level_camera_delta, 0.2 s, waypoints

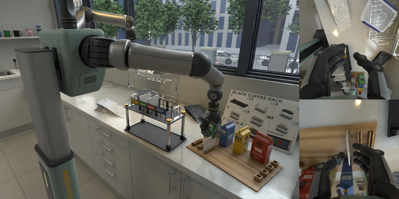R 327 544 914, 0 100 0, -57 0 82, 20, tips 0 -20 145, 23 18 147, 0 18 147, -23 18 147. L -134 237 1428, 0 100 0, 83 0 56, 21, tips 0 20 145, 23 -18 146, 0 -18 147, -23 -18 147. Base. Camera 661, -1 34 94, 100 2 0

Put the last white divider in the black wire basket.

R501516500500500500500t500500500i500500500m500500501r500500500 L500500500500500500501t500501500i500500500m500500500r500500500 B500500500
